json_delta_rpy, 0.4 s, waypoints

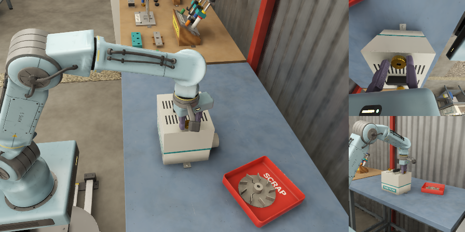R 565 -37 165, 0 1 -100, -96 -27 0, 39. Base. Camera 437 -581 715, 13 72 -68, 99 -15 3

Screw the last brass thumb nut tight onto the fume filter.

{"arm": {"position": {"x": 0.4, "y": -0.9, "z": 0.0}, "rotation": {"roll": 0.0, "pitch": 0.1, "yaw": 3.2}, "grip": 0.01}, "base": {"forward": 0.0, "left": -0.1, "turn_left": 0.0}}
